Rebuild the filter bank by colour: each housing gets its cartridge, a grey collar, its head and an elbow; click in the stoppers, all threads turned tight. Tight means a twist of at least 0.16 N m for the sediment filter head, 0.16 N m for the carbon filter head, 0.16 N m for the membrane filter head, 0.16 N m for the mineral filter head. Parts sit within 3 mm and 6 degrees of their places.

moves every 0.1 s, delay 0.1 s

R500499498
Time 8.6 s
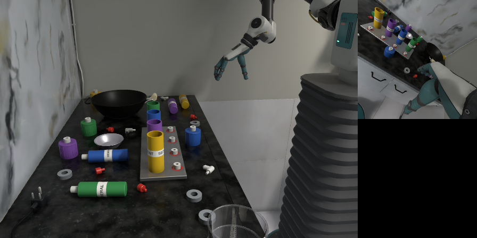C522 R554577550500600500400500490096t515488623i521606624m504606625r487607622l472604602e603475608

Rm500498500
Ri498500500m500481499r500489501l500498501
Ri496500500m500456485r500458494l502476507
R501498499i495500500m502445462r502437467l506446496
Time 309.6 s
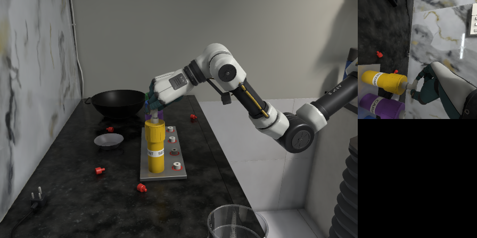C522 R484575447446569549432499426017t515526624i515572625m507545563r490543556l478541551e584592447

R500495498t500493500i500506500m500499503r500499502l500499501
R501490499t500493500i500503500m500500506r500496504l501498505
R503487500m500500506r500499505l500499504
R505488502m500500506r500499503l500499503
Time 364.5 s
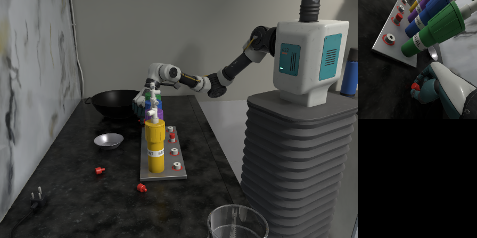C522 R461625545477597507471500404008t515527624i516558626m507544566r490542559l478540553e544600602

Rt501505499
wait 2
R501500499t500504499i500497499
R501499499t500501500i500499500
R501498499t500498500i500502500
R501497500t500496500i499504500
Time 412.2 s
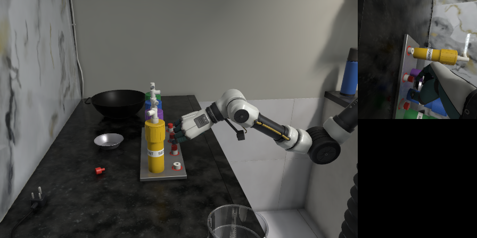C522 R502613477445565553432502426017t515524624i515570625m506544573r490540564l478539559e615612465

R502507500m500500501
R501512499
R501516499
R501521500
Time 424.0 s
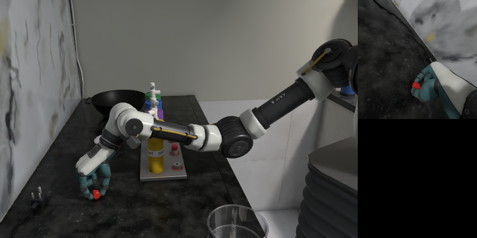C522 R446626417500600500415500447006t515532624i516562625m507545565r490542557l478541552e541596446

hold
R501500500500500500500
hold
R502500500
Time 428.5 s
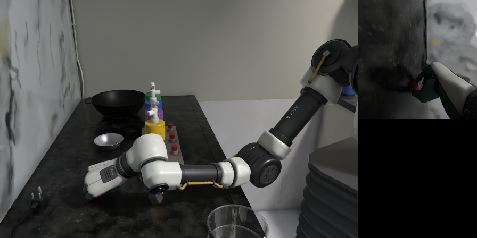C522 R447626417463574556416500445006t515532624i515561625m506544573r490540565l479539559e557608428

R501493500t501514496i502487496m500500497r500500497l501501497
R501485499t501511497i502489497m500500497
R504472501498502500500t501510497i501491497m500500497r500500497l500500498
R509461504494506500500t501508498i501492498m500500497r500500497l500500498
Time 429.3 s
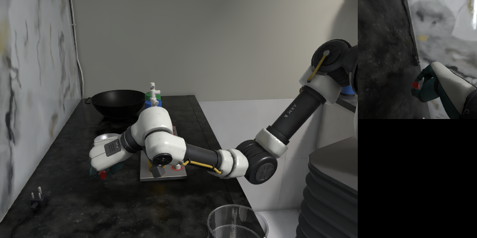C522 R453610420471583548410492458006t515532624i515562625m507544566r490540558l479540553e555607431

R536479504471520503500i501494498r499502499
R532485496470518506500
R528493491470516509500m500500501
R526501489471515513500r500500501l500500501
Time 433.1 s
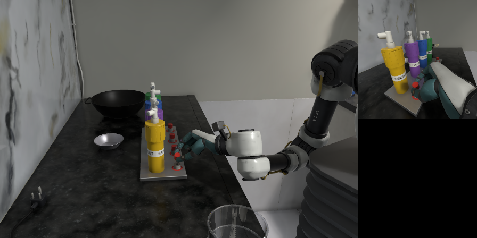C522 R501615452423564497472471592006t515532624i515562625m507545565r490542558l478541553e608619470

R501503498
R501502498m500500498r500501498
R501501497
R501502497500500499500i503482494l500501499
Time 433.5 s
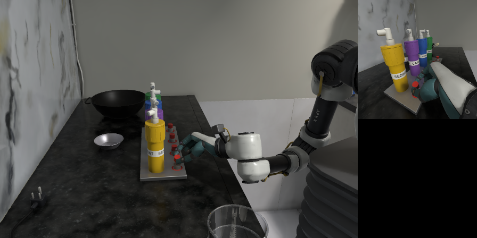C522 R501616451423564497472471592005t516533624i516562625m507545564r490543557l479541552e609619469

R501502495
R501502496499500499500
R500501498494500498500
R499500502489500497500
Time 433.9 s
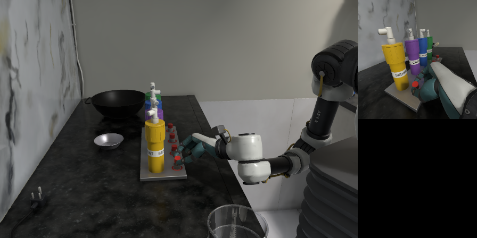C522 R502617450424564497472471592005t516533624i517562625m507545563r490543556l478542551e610620467

R499499504486500496500
R499500505485500495500
R499501504486500496500
R499501503489500496500
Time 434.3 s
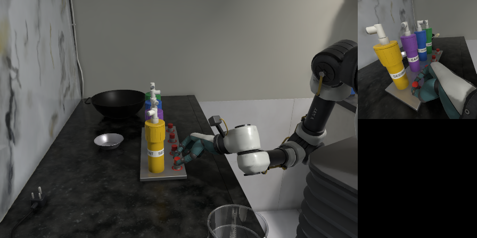C522 R501618451427567485471489595005t516533624i517562625m507545563r490543556l478542551e606617475

R500500499494500498500
R501499496498500499500
R501499495
R501499496
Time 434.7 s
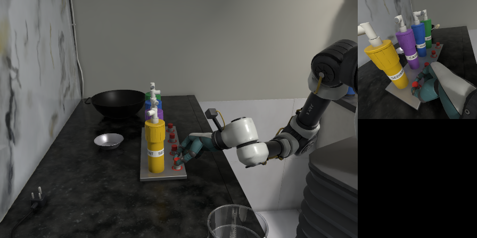C522 R501618452429567478471500596005t516533624i517562626m507545563r490543556l478542551e603614482

hold
Rt503515495
hold
hold
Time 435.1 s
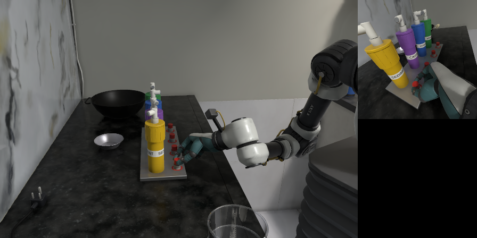C522 R501618451429567478471500596004t515534623i517563626m507545563r490543556l478542551e604615481

R500499500t501508498i500490497
R499499502t499500500i500499500
R499498502t500498500i500502500
R499497501t500497500i501504500
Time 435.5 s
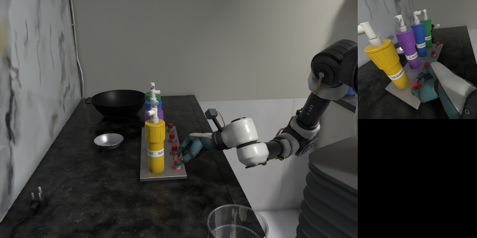C522 R501618452429567478470500596006t515533624i516563626m507545563r490543556l478542551e603614482

R500493500t500494500i500507500m500499503r500499502l500499501
R500489499t500493500i499505500m500500506r500500504l501497503
R501487497t500495500m500500506r500499504l500498503
R502488495t500498500m500500506r500497504l500500504
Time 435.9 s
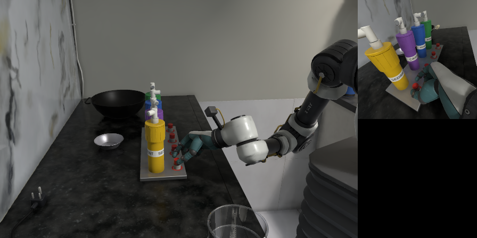C522 R501616452429567478471500596015t515526624i516569626m507544566r490543558l478541552e601612484

R505492490m500499505r500498504l500499505
R506496486m499500504r500498504
R506499485r500500502l501499503
R505500488m500500501r500500502
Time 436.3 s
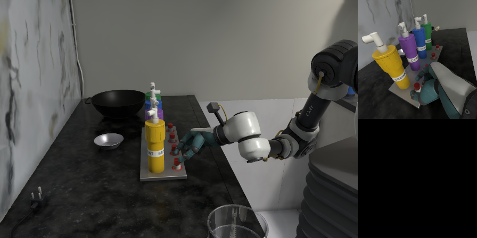C522 R503613450429567478471500596017t515524624i516570626m506543573r490540563l478539558e602616477

R503503494i499499499
R502506498r500500502l500500501
R501510499
R501514499
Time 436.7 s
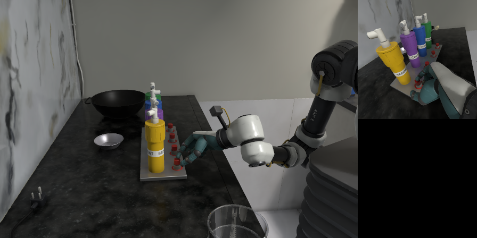C522 R504615447429567478471500596017t515524624i515569625m506543574r490540565l479539559e606619471

R500520499i499501501
R499524499
R499525498i498502501
R498525498i496503501
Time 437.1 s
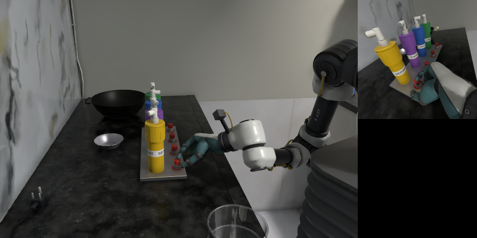C522 R504616447427565479471497596016t515524624i518568625m506543574r490540566l479539560e609619471

R497525498
R496524499i494503501
R496517499i493503501
R496508499
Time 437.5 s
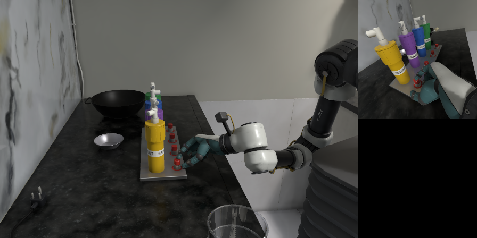C522 R505616447425564480471496596017t515524624i520569625m506543574r490540566l479539560e610619470

R496499499i492502501
R498493499i493502501
R499493499i493503501
hold
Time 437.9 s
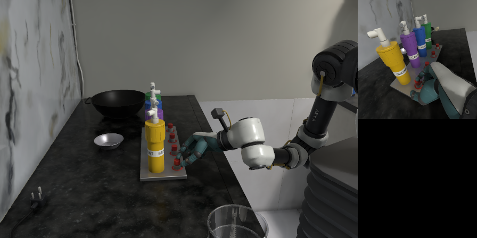C522 R504615447429567479471498596016t515524624i514568626m507543574r490540566l479539560e606619470

Ri499499499
Ri501497498
R501498498
hold
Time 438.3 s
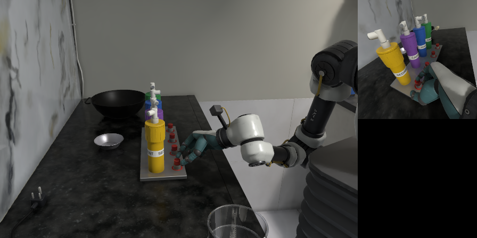C522 R504614447429567478470500596017t515524624i514570626m507543574r490540566l479539560e605619470

hold
R500491499
R500482499
R500471499
R500467499
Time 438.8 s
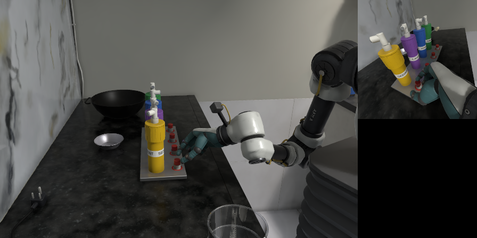C522 R504611447429567478470500596017t515524624i515569625m507543574r490540566l479539560e603619470

R500469498
R500477498
R501488498
R501495499
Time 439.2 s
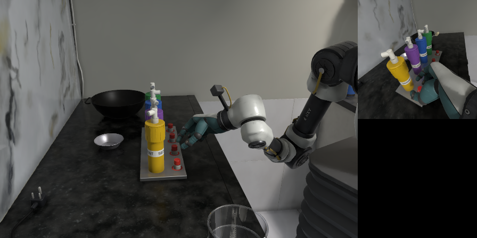C522 R504600447429567478470500596017t515524624i515569625m507543574r490540566l479539560e595619469

hold
hold
hold
B496502500
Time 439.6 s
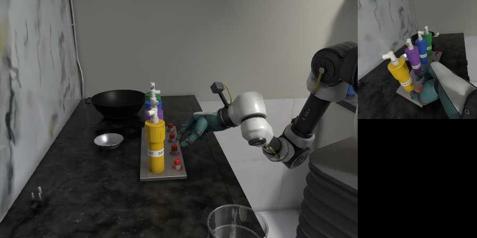C522 R504599447429567478470500596017t515524624i515569625m507543574r490540566l479539560e594619469

B486506500
B471512500
B459518500
B450522500
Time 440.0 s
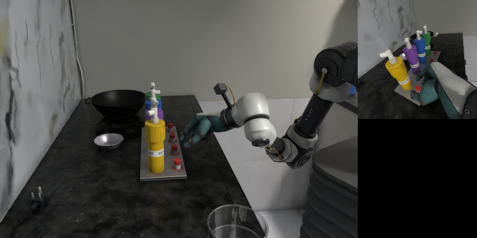C522 R508600447430568478471500596017t515524624i515569625m507543574r490540566l479539560e600619470

B448522500
B452520500
B463516500
B477510500
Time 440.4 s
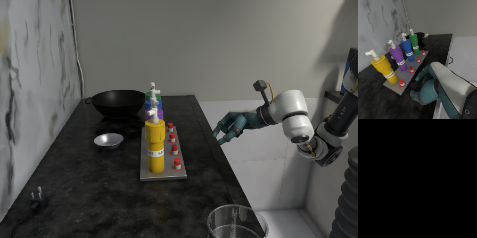C522 R534598451429567478470500596017t515524624i515569625m507543574r490540566l479539560e622619473

B492504500
hold
hold
hold
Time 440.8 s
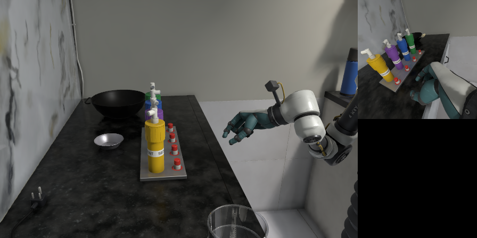C522 R539599451430567478470500596017t515524624i515569625m507543574r490540566l479539560e628619474

hold
R504497499
hold
hold
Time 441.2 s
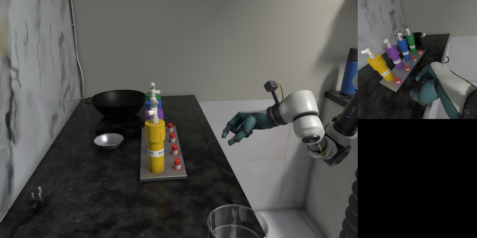C522 R539599451429567478470500596017t515524624i515569625m507543574r490540566l479539560e629619474

hold
Rt500490500i500510500
Rt500479500i500522500
Rt500477500i500523500
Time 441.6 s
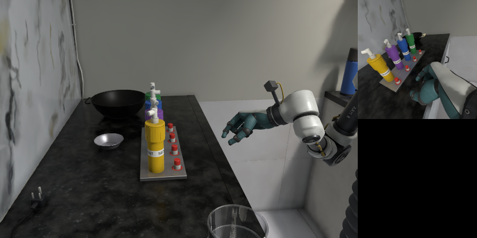C522 R539599451429567478470500596020t515522624i515572625m507543574r490540566l479539560e629619474

hold
hold
Ri500501500
hold
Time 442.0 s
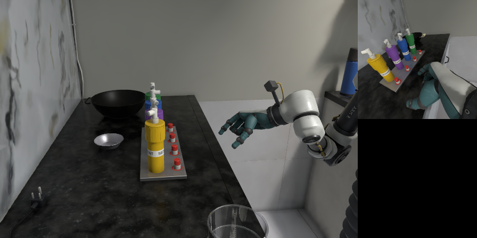C522 R539599451429567478470500596054t515500624i515594625m506543574r490540566l479539560e629619474

hold
hold
hold
hold
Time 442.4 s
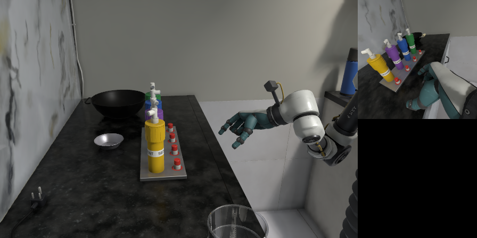C522 R539599451429567478470500596055t515499624i515594625m506543574r490540566l479539560e629619474

hold
hold
hold
